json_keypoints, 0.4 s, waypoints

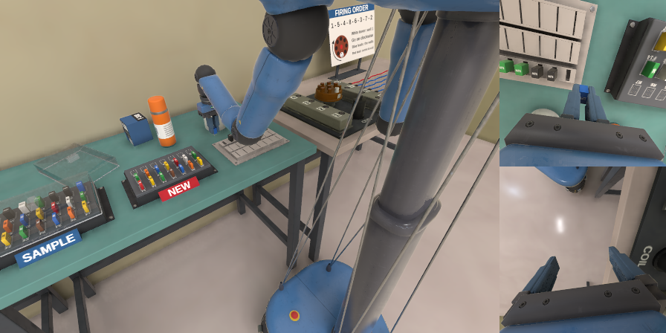R 211 -555 47, 0 0 -100, 97 24 0, 94. L 596 173 104, 0 0 -100, -1 100 0, 15. Base. Camera -300 568 614, 68 -42 -60, -56 -82 -6
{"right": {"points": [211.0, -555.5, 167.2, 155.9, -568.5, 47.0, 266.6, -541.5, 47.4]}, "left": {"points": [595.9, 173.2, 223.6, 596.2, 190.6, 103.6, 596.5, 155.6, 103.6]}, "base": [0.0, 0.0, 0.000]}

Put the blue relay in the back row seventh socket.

{"right": {"points": [211.0, -555.0, 167.5, 155.9, -568.0, 47.3, 266.7, -541.0, 47.7]}, "left": {"points": [594.4, 260.5, 228.7, 594.9, 270.6, 108.7, 594.9, 250.6, 108.7]}, "base": [-0.1, 0.0, 0.000]}
